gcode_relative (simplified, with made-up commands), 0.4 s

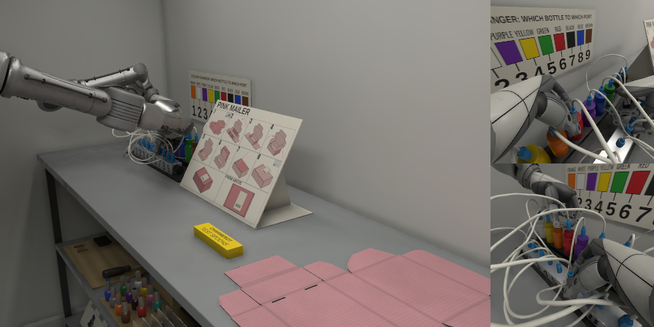R 721 161 910, -21 49 -85, 91 40 0, 0, tips 18 40 122, 19 62 123, 7 49 68, -12 47 60. L 811 251 967, -17 -48 -86, -91 41 -4, 0, tips 18 -39 122, 20 -61 123, 7 -49 68, -11 -47 61. Base. Camera 23 -1445 1361, 53 80 -28, 83 -55 -1

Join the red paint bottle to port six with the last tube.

T1 G91 G1 X-0.3 Y-0.5 Z-4.4
T2 G91 G1 X-0.3 Y-0.1 Z-4.6
